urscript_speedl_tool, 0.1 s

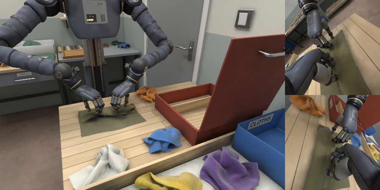R -231 453 720, 0 100 0, 100 0 -3, 30, tips 15 25 125, 21 70 125, 4 69 125, -12 70 121, -28 72 109. L -104 454 754, 1 100 0, 85 0 52, 30, tips 15 -24 124, 21 -69 126, 4 -69 125, -13 -70 122, -27 -72 109. Base. Camera 1304, 0 46 89, 100 -1 0

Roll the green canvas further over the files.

speedl(in_tool([0.000, 0.000, 0.019, 0.00, 0.00, 0.00]), a=5) # right
rq_move(176) # right
set_thumb([0.000, 0.000, 0.000]) # right
set_index([0.000, 0.000, 0.000]) # right
set_middle([0.000, 0.000, 0.000]) # right
set_ring([0.000, 0.000, 0.000]) # right
set_little([0.000, 0.000, 0.000]) # right
speedl(in_tool([0.000, -0.002, 0.013, 0.00, 0.00, 0.00]), a=5) # left
rq_move(176) # left
set_thumb([0.000, 0.000, 0.000]) # left
set_index([0.000, 0.000, 0.000]) # left
set_middle([0.000, 0.000, 0.000]) # left
set_ring([0.000, 0.000, 0.000]) # left
set_little([0.000, 0.000, 0.000]) # left
set_base([0.000, 0.000, 0.00])
